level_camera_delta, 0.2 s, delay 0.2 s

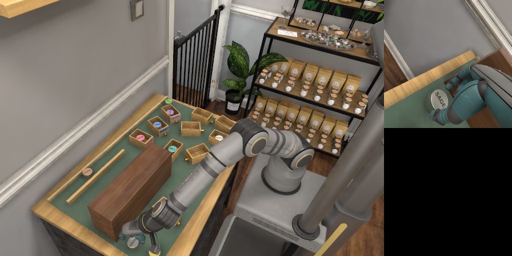R -132 890 418, 0 100 1, -98 0 20, 28, tips 13 11 105, 13 67 105, 5 37 62. Base. Camera 939, 5 68 74, 100 -7 0

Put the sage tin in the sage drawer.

R500516500500500500500t500500500i500500500m500500500 B500500500
